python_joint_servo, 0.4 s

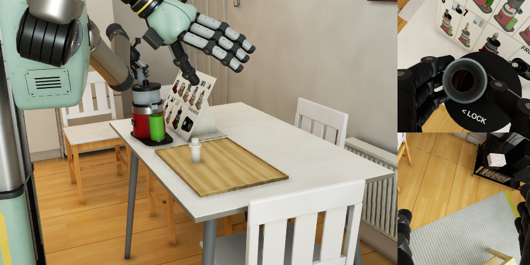R joints 160 -6 97 137 68 17 -168, 393 -461 527, 67 2 -74, 44 -81 38, 126, tips 0 -75 145, 23 74 147, 0 74 147, -23 74 147. L joints 30 37 77 78 14 -92 35, 302 902 285, 41 39 -82, 68 -73 -1, 36, tips 0 28 145, 23 -19 145, 0 -26 147, -23 -20 146. Torso joints 810. Base. Camera 238 -1326 680, 13 95 -30, 99 -15 -5
right.servo_j([2.800, -0.101, 1.692, 2.389, 1.179, 0.292, -2.928])
right.gripper.move(0.126)
right.move_thumb(0.000, -0.075, 0.145)
right.move_index(0.023, 0.074, 0.147)
right.move_middle(0.000, 0.074, 0.147)
right.move_ring(-0.023, 0.074, 0.147)
left.servo_j([0.520, 0.642, 1.347, 1.360, 0.240, -1.599, 0.609])
left.gripper.move(0.036)
left.move_thumb(0.000, 0.028, 0.145)
left.move_index(0.023, -0.019, 0.145)
left.move_middle(0.000, -0.026, 0.147)
left.move_ring(-0.023, -0.020, 0.146)
torso.move(0.810)
base.move(0.000, 0.000, 0.000)

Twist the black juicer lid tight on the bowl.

left.servo_j([0.576, 0.687, 1.409, 1.282, 0.144, -1.638, 0.487])
left.gripper.move(0.021)
left.move_thumb(0.000, 0.007, 0.138)
left.move_index(0.023, -0.012, 0.144)
left.move_middle(0.000, -0.007, 0.141)
left.move_ring(-0.023, -0.014, 0.145)
